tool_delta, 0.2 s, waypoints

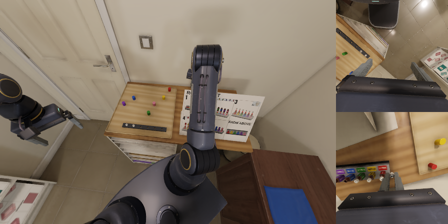R 181 607 646, -1 100 -1, -94 0 33, 13. L -391 416 191, 0 100 0, -82 0 -58, 110. Base. Head -35 55. Camera 740, 0 82 57, 100 0 0

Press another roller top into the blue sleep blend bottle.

R480452501500500500487 L500500500
